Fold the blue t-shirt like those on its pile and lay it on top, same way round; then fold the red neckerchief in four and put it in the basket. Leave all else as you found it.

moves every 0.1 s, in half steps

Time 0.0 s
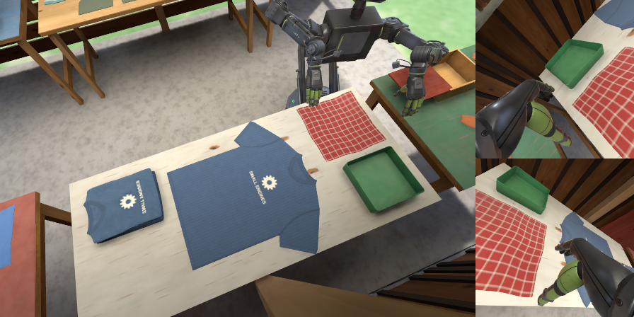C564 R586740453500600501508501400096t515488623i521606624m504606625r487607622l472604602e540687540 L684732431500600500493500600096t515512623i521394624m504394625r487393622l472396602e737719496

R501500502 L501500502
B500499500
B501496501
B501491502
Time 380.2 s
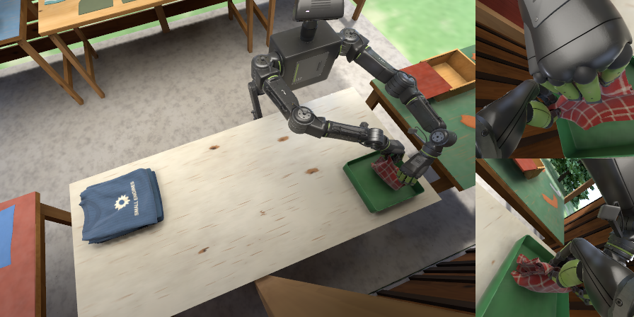C564 R663751370523594476595483526000t513536624i523548625m503549625r487547622l472549609e556702390 L672751344520595478586493550000t517457622i521443624m504441624r487444622l473442609e671707437

R475526492500500506500 L475528492500500503500
R475528492498500504500 L475528492498500501500
R475530495498500504500 L474530494498500501500
R475530495498500504500 L475528495498500501500
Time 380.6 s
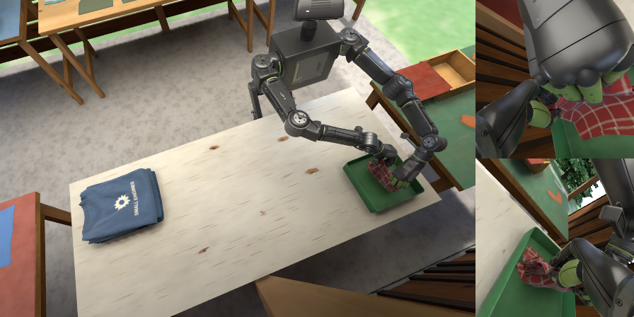C564 R657757368520595475596487526000t513536624i523548625m503549625r487547622l472549609e553706388 L667757342519596478586495551000t517457622i521443624m504441624r487444622l473442609e669710436

R475528492498500504500 L476530494498500501500
R476530494498500504500 L476530494498500501500
R476530494 L476530494498500501500
R476530494500500503500 L476530494497500503500
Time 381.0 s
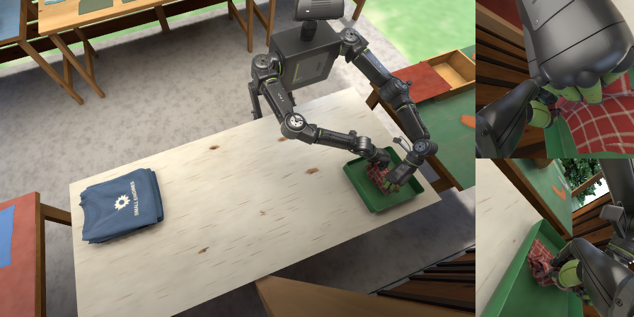C564 R652764366518595474596489526000t513536624i523548625m503549625r487547622l472549609e549708387 L662763340517596477586497551000t517457622i521443624m504441624r487444622l473442609e667714435

R476528494498500504500 L476530494
R476530494498500504500 L476530494498500501500
R478530492498500504500 L476528494498500501500
R479528494 L479528494498500501500
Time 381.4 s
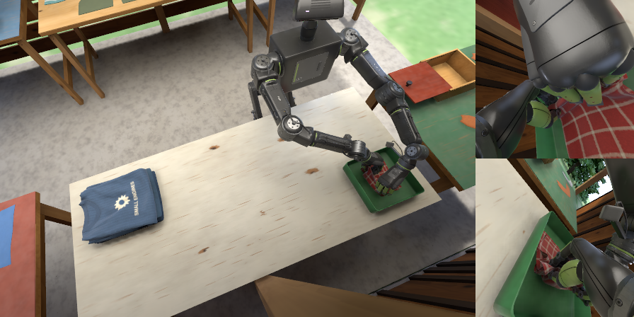C564 R648770364515595473596493527000t513536624i523548625m503549625r487547622l472549609e546711386 L657770338516596476586498551000t517457622i521443624m504441624r487444622l473442609e663717433

R481524496500500503500 L481524496498500501500
R483520496500500503500 L483520496498500501500
R486516496500500503500 L487518498498500501500
R490512498 L489514499
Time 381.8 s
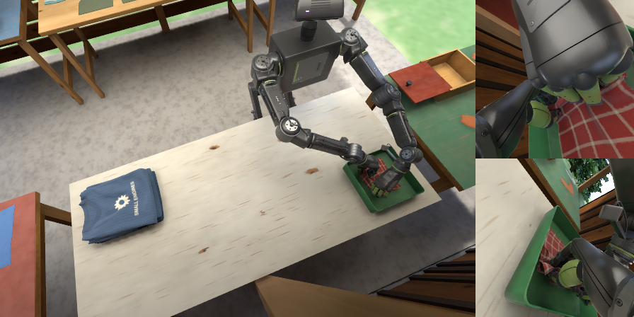C564 R644775363513595473596495527000t513536624i523548625m503549625r487547622l472549609e545713386 L654774337515596475586500551000t517457622i521443624m504441624r487444622l473442609e660719432

R493508501e499496498 L493508501
R496504501 L496504501
hold
hold
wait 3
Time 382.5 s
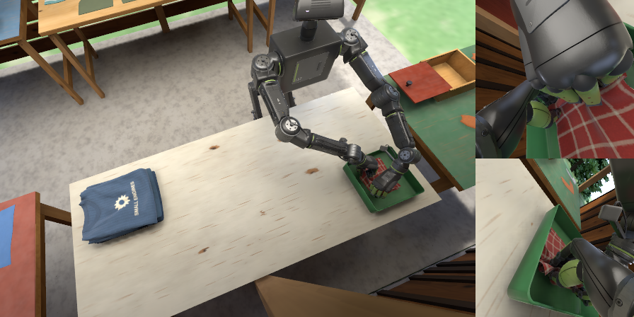C564 R644775362513595473596495527000t513536624i523548625m503549625r487547622l472549609e544713386 L653775337515596475586500551000t517457622i521443624m504441624r487444622l473442609e660720432

L501500502
hold
hold
hold
R497502503500502500500t503518494i497491496m501496498r500501500l500501500 L497498503t500492497i499507498m500501500r500500499l500499500
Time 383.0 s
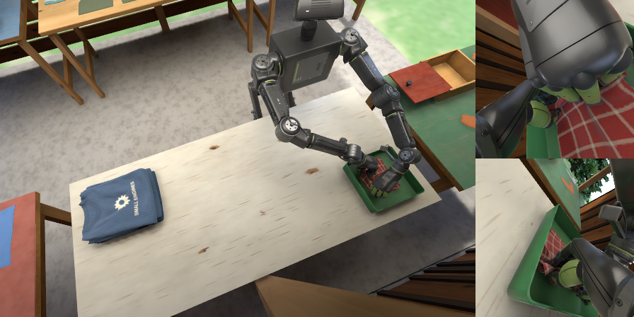C564 R644775362513595473596495526000t513536624i523548625m503549625r487547622l472549609e544713386 L653775337515596475586500551000t517457622i521443624m504441624r487444622l473442609e659720432

R494502502t502508497i499501499m501504499r500508500l499506501 L496498501498502501500t499501500i499501500m500498501r500496500l500496500
R490500501t502497499i499512501m500512500r500512500l499514501 L496500501t499511502i500495501m500495501r500492500l500493500
R489500499t502492500i499515501m500514500r500514500l500516501 L493502501t499514502i500492501m500495501r500491500l500493500
Rt502490501i499514500m500512500r500511500l501512500 Lt499514502l500493500
